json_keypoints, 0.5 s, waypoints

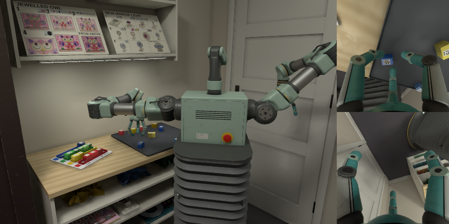R 347 -362 238, 0 0 -100, 0 100 0, 142, tips 0 -82 147, 71 41 147, -71 41 147. L 294 462 84, 0 2 -100, 97 23 0, 46, tips 0 30 146, 27 -15 146, -27 -15 146. Base. Camera -1050 -6 584, 95 19 -25, 20 -98 -1
{"right": {"points": [347.3, -362.3, 358.2, 347.0, -443.3, 238.1, 346.9, -281.2, 238.2], "thumb": [0.0, -81.8, 146.7], "index": [70.7, 40.8, 146.7], "middle": [-70.7, 40.8, 146.7]}, "left": {"points": [294.7, 459.9, 204.2, 326.3, 469.6, 84.3, 262.5, 454.4, 84.2], "thumb": [0.0, 30.4, 146.2], "index": [26.6, -15.3, 146.4], "middle": [-27.2, -15.4, 146.2]}, "base": [0.0, 0.0, 0.000]}

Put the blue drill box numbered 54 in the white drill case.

{"right": {"points": [347.5, -363.4, 357.4, 347.4, -444.2, 237.3, 347.3, -282.1, 237.6]}, "left": {"points": [359.7, 238.5, 187.6, 387.6, 257.3, 67.9, 332.8, 221.1, 67.4], "thumb": [0.0, 30.5, 146.2], "index": [26.7, -14.8, 146.3], "middle": [-26.9, -14.8, 146.2]}}
